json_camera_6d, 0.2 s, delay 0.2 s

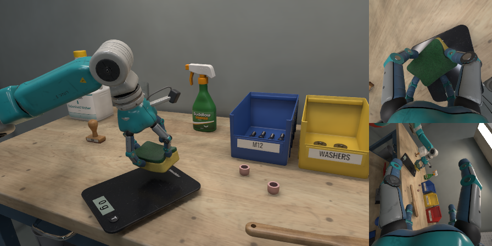R 103 57 3, -40 -24 89, 81 -55 21, 126, tips 0 -73 123, 72 0 123, 0 72 123, -72 0 123. L -73 60 599, 27 79 54, 84 9 -54, 74, tips 0 44 123, 39 0 123, 0 -43 124, -40 0 123. Camera 1253, -6 -93 -36
{"right": {"position": [0.103, 0.057, 0.003], "rotation": [-0.433, -0.803, -0.410, 0.810, -0.546, 0.214], "gripper": 0.126, "thumb": [0.000, -0.073, 0.123], "index": [0.072, 0.000, 0.123], "middle": [0.000, 0.072, 0.123], "ring": [-0.072, 0.000, 0.123]}, "left": {"position": [-0.073, 0.060, 0.599], "rotation": [0.479, -0.601, 0.640, 0.835, 0.088, -0.543], "gripper": 0.074, "thumb": [0.000, 0.044, 0.123], "index": [0.039, 0.000, 0.123], "middle": [0.000, -0.043, 0.124], "ring": [-0.040, 0.000, 0.123]}}

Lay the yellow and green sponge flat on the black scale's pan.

{"right": {"position": [0.103, 0.057, 0.003], "rotation": [-0.434, -0.803, -0.409, 0.810, -0.547, 0.213], "gripper": 0.126, "thumb": [0.000, -0.073, 0.123], "index": [0.072, 0.000, 0.123], "middle": [0.000, 0.072, 0.123], "ring": [-0.072, 0.000, 0.123]}, "left": {"position": [-0.088, 0.077, 0.561], "rotation": [0.510, -0.599, 0.617, 0.813, 0.101, -0.574], "gripper": 0.059, "thumb": [0.000, 0.041, 0.123], "index": [0.039, 0.000, 0.123], "middle": [0.000, -0.038, 0.123], "ring": [-0.039, 0.000, 0.123]}}
